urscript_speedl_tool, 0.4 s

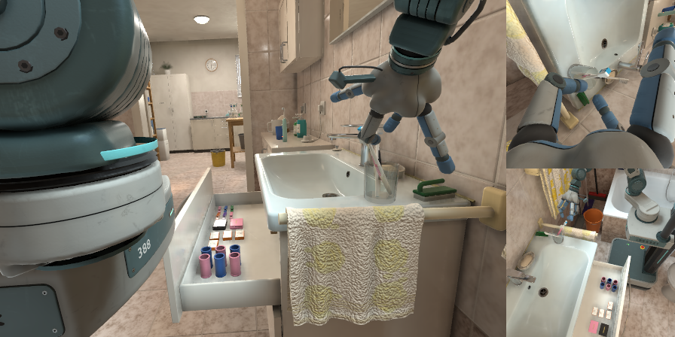R 249 57 506, 14 69 71, 80 -50 33, 19, tips 0 -20 155, 121 0 141, 0 18 154, -121 0 141. Camera 995, -1 22 97, 100 5 0

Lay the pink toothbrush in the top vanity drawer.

speedl(in_tool([-0.002, 0.000, 0.104, 0.00, 0.00, 0.00]), a=5)
rq_move(202)
set_thumb([0.000, -0.025, 0.012])
set_index([0.017, 0.000, -0.014])
set_middle([0.000, 0.039, 0.019])
set_ring([-0.017, 0.000, -0.014])
